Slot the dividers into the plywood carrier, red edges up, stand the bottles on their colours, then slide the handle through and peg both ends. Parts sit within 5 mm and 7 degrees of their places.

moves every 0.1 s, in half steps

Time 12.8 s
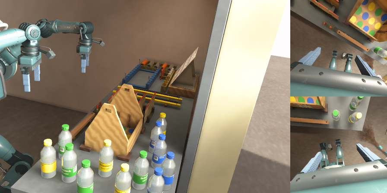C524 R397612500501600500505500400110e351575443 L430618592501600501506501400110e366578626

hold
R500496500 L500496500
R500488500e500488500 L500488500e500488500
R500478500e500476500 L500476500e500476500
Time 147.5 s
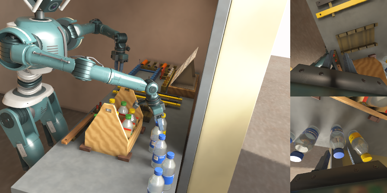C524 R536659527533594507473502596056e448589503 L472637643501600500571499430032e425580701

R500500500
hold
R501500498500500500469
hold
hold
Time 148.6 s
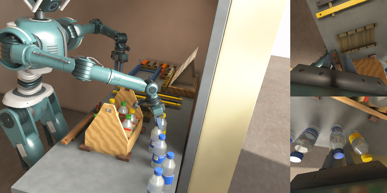C524 R536660527534594507473502596029e448589503 L472637643501600500571499430032e425580701

R499488502
R499474502500498500500
R501458503500488500500
R497448505500476500500
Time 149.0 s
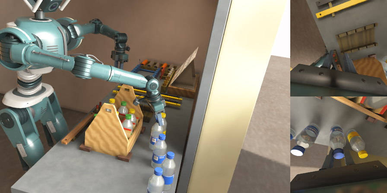C524 R536654527533594509467502594029e448586501 L472637643501600500571499430032e425580701

R495442509501468498500
R490440515501466498500
R486440522500464500500
R481444526500464500500
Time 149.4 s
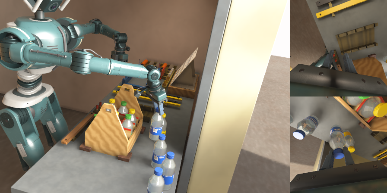C524 R533641531529594518444502583029e447580497 L472637643501600500571499430032e425580701

R479450532500464500500
R476454537500464500500
R471458541500464500500
R469462545500464500500e497474501
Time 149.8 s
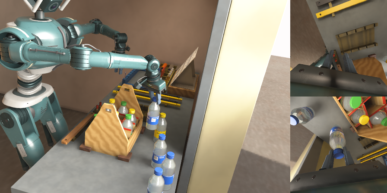C524 R528632539523594524423502564029e446575496 L472637643501600500571499430032e425580701

R467466546500464500500
R466470547500464500500
R466472547502466501500
R461476547502464501500
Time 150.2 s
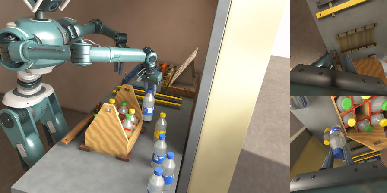C524 R520626550515594530409501542029e446571497 L472637643501600500571499430032e425580701

R460480546500464500500
R458484545500464500500
R458494545500466500500
R457504543500466500500
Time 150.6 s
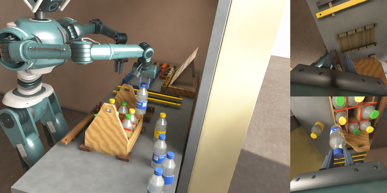C524 R512624558508594532402502519029e446570498 L472637643501600500571499430032e425580701

R462510534500470500500
R470512527500476500500
R480512517500484500500
R490508510502492501500
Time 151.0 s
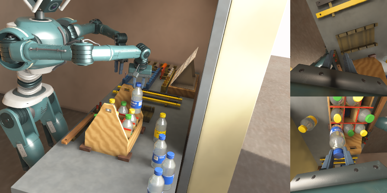C524 R505627565501594533400501500029e447572499 L472637643501600500571499430032e425580701

R496504503502496501500
hold
hold
hold
R501508503
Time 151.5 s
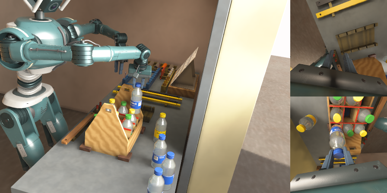C524 R505627565501594533400501499029e447573499 L472637643501600500571499430032e425580701

R502520505
R502534505497500501500
R501542503
R499558502500500500500
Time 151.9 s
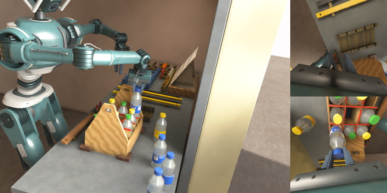C524 R506634566500595532400501499029e447576501 L472637643501600500571499430032e425580701

R500572500
R500578500
R500574500
R500562500
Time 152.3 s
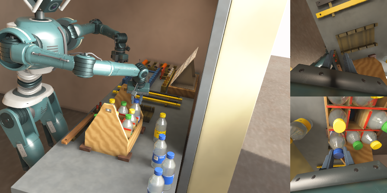C524 R506652566500595533400501499029e448585502 L472637643501600500571499430032e425580701

R500546500
R500530500
R500520500
R500510500
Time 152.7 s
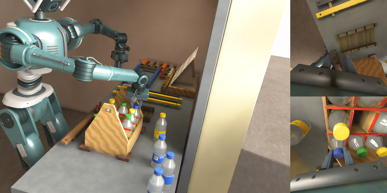C524 R506658566500595533400501499029e448589503 L472637643501600500571499430032e425580701

hold
hold
R500506500500500500527
hold
hold
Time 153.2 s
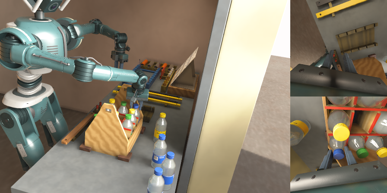C524 R506659566500595533400501499041e448590503 L472637643501600500571499430032e425580701

hold
hold
hold
R500496500
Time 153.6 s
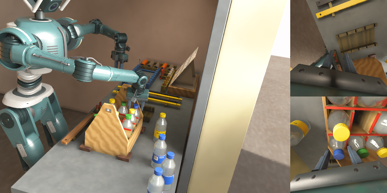C524 R506659566500595533400501499056e448590503 L472637643501600500571499430032e425580701

R500484500
R501470498
R500454496494492499500
R498446490488482501500
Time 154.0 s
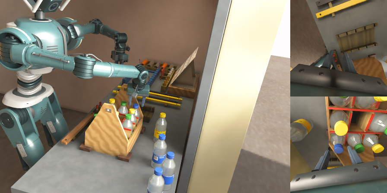C524 R506651565500595530400501495056e448586503 L472637643501600500571499430032e425580701

R498446478485476499500
R500452462481472497500
R502466445480470496500
R504482437480470496500
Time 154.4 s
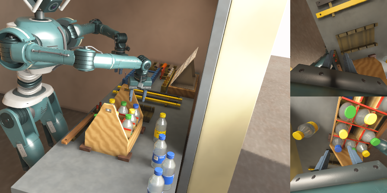C524 R506642556497599516403501474056e448579503 L472637643501600500571499430032e425580701

R511496433480470494500e498482490
R520500433480470494500e497484496
R524504433481470492500
R528504435482470491500
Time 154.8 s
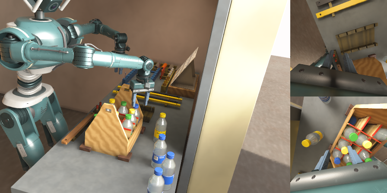C524 R510642542500600501412500453056e448576501 L472637643501600500571499430032e425580701

R531506437482470491500
R533508438482470488500
R534510441484470487500
R536510440484470487500
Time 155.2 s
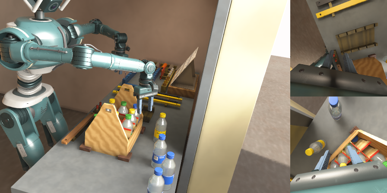C524 R516644530508599490423500436056e447576499 L472637643501600500571499430032e425580701

R537510443485470485500
R537510443485470485500
R539510444488470484500
R539510444489470483500
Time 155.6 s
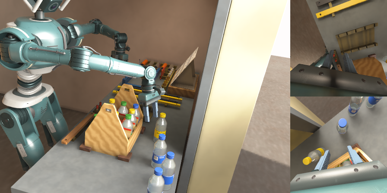C524 R525646516523596483442499419056e446577495 L472637643501600500571499430032e425580701

R538510445489470483500
R539510448489470483500
R539510448491472482500
R536512449493472483500
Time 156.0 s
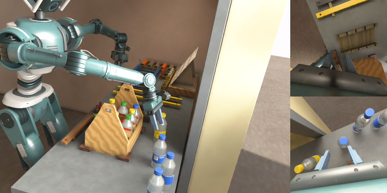C524 R534648504539591483462499408056e444579489 L472637643501600500571499430032e425580701

R530512457495476484500
R524510467496480486500
R517508477496486491500
R509506487498492495500
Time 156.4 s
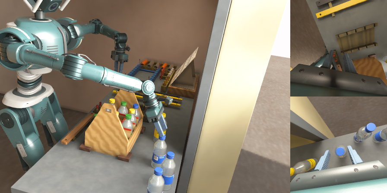C524 R538650498548587486474498403056e443582485 L472637643501600500571499430032e425580701

R506504494
R501502498
hold
hold
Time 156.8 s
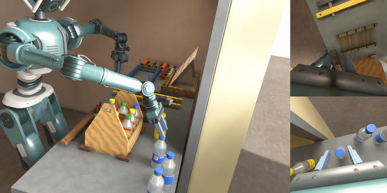C524 R538651497549586486475499403056e442582485 L472637643501600500571499430032e425580701

R500518500
R500536500
R500542500
R501536498
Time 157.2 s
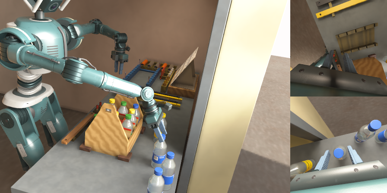C524 R538658497548586486475499403056e443586486 L472637643501600500571499430032e425580701

R499522502
hold
R500500500
hold
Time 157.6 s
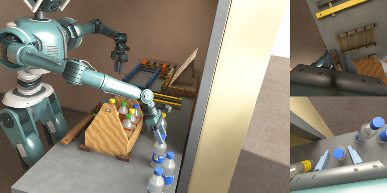C524 R539659497549586486475498403056e443588487 L472637643501600500571499430032e425580701

R500502500500500500469
hold
hold
hold
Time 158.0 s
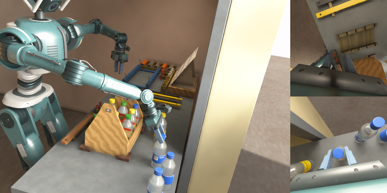C524 R539660497549586486475498403032e443588487 L472637643501600500571499430032e425580701

hold
hold
R500502500
R500502500500500500492
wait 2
R500500500
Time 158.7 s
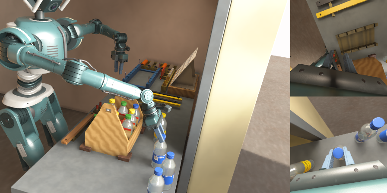C524 R539659497549586486475498403029e443588487 L472637643501600500571499430032e425580701

R500490500500500500504
R500476500500502500500
R496458503501514498500
R489452508501524498500
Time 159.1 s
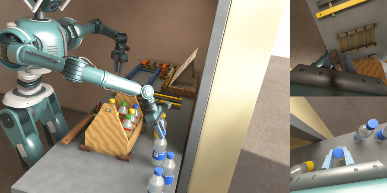C524 R538654498548586483468499405029e443585486 L472637643501600500571499430032e425580701

R479448514500532500500
R474448515500534500500
R472448519500536500500
R469452520500536500500e503456515
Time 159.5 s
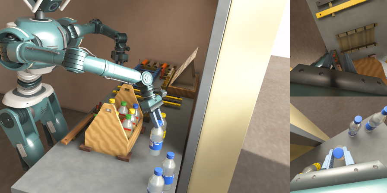C524 R533644500543586473448499415029e443576487 L472637643501600500571499430032e425580701

R468452522500536500500
R466454521500536500500
R465456522500536500500
R461458522500536500500
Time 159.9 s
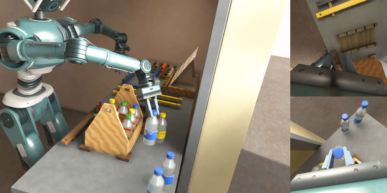C524 R526634505535586462427499432029e444568490 L472637643501600500571499430032e425580701

R457460522500536500500
R455464521500536500500
R450470521500536500500
R446476521500536500500
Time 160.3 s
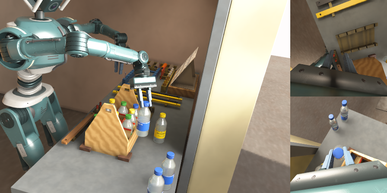C524 R514626510522586454410500457029e443562493 L472637643501600500571499430032e425580701

R444484520500536500500
R442490519500536500500
R441496516500534500500
R442502515500532500500
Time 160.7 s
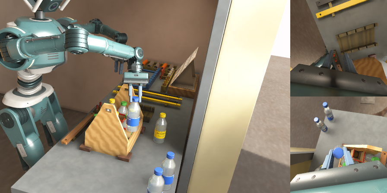C524 R503625514511586450402501479029e442559493 L472637643501600500571499430032e425580701

R449506511500530500500
R459504510500524500500
R473502508500516500500
R484502505500510500500
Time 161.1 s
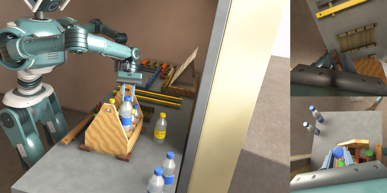C524 R494626516502586449400501498029e442559493 L472637643501600500571499430032e425580701

hold
R497500501
hold
hold
R500508496
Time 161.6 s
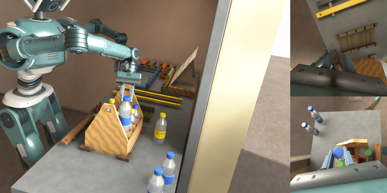C524 R493627516501586449400501499029e442559493 L472637643501600500571499430032e425580701

R498520490
R498534492499500502500
R499542497
R502558501
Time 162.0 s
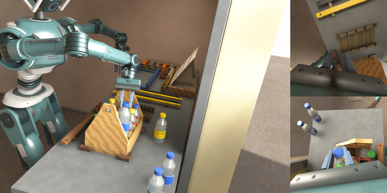C524 R493635515501586449400500499029e443562492 L472637643501600500571499430032e425580701

R499572502
R499578502e511538513
R500574500
R500560500
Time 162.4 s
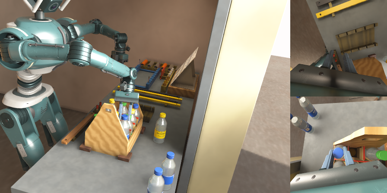C524 R493650515501586449400500499029e445571494 L472637643501600500571499430032e425580701

R499546502
R499532502
R499520502
R500508500
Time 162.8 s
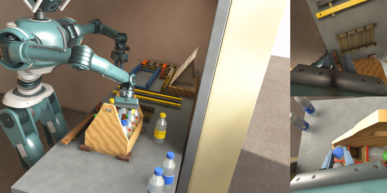C524 R493657515501586448400500499029e446575496 L472637643501600500571499430032e425580701

hold
hold
R500508500500500500527
hold
hold
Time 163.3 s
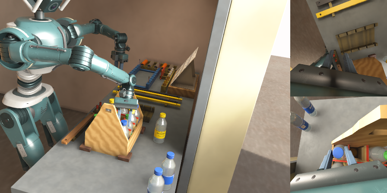C524 R493658515501586448400500498041e446576496 L472637643501600500571499430032e425580701

hold
hold
hold
R501498498
R500484500
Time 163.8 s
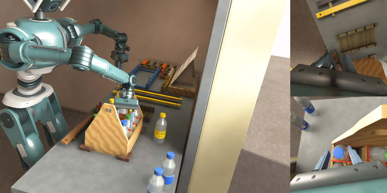C524 R493658515501586448400500498056e446576496 L472637643501600500571499430032e425580701

R499466502
R501442507
R505428512500498500500
R518430514498492499500
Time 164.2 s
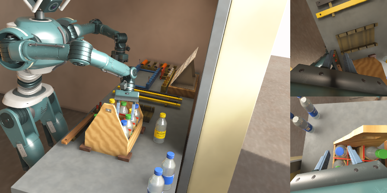C524 R494647516502586449400501498056e445570495 L472637643501600500571499430032e425580701

R530446507496482500500
R539472469496474500500
R547496425496470500500
R545508402494468499500
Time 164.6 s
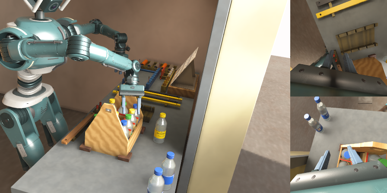C524 R500639513509584447401500484056e444566492 L472637643501600500571499430032e425580701

R543510403495466497500
R542510404495466497500
R540512403495468497500
R540514403496468498500
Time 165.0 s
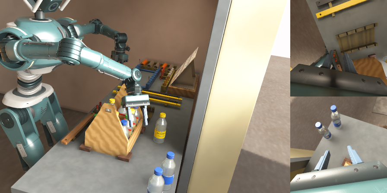C524 R510642489525582448410500457056e439567481 L472637643501600500571499430032e425580701

R540512403496468498500e472520447
R540512403495466497500e473526449
R540512403496466495500
R539514405496468495500
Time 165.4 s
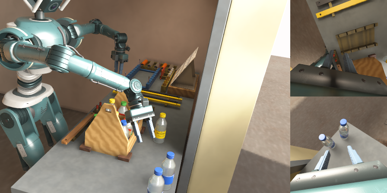C524 R518644470536580452421499438056e433572470 L472637643501600500571499430032e425580701

R538514407496468495500
R538514407496468495500
R536514411496468495500
R533514425497472496500
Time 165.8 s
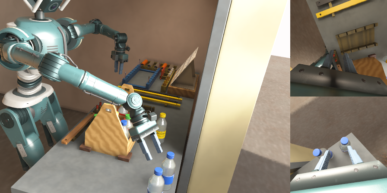C524 R526648450549578460438498422056e430578465 L472637643501600500571499430032e425580701

R528512443499478497500
R518510462499486497500
R511508479499492497500
R507504490
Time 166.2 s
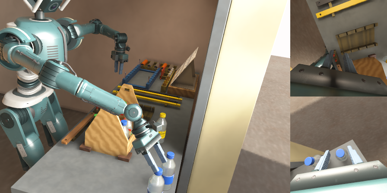C524 R531650438556576467450499413056e430584465 L472637643501600500571499430032e425580701

R504502497500498500500
hold
hold
R498516499
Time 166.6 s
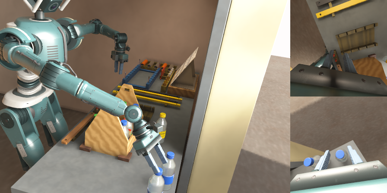C524 R532650438556576468451499413056e430585465 L472637643501600500571499430032e425580701

R498534499
R500542500
R502536501
R500524500
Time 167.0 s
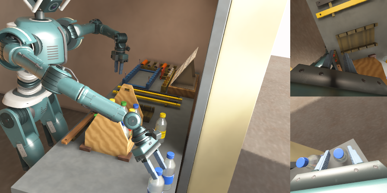C524 R532658437556576468451499413056e431590467 L472637643501600500571499430032e425580701

R500508500
hold
hold
R500500500498500499468
